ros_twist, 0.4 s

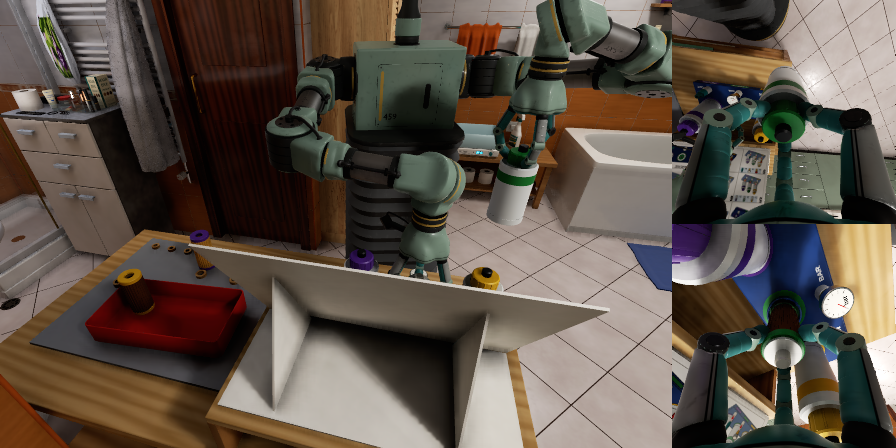R 535 -30 138, 0 0 -100, -26 96 0, 37, tips 0 -27 145, 23 13 145, -23 14 145. L 389 185 353, -1 0 -100, -38 93 0, 37, tips 0 25 144, 23 -12 145, -26 -14 145. Base. Camera 1042 -192 626, -83 0 -55, 1 100 -2

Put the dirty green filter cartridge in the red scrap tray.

right_twist: {linear: {x: -0.009, y: -0.069, z: 0.202}, angular: {x: 0.00, y: 0.00, z: 0.00}}
right_gripper: {position: 0.022}
right_thumb: {thumb_x: 0.000, thumb_y: 0.000, thumb_z: 0.000}
right_index: {index_x: 0.000, index_y: 0.000, index_z: 0.000}
right_middle: {middle_x: 0.000, middle_y: 0.000, middle_z: 0.000}
left_twist: {linear: {x: -0.001, y: 0.001, z: 0.000}, angular: {x: 0.00, y: 0.00, z: 0.00}}
left_gripper: {position: 0.023}
left_thumb: {thumb_x: 0.000, thumb_y: 0.000, thumb_z: 0.000}
left_index: {index_x: -0.001, index_y: -0.003, index_z: 0.000}
left_middle: {middle_x: -0.002, middle_y: 0.002, middle_z: 0.000}
cmd_vel: {linear: {x: 0.000, y: 0.000}, angular: {z: 0.000}}
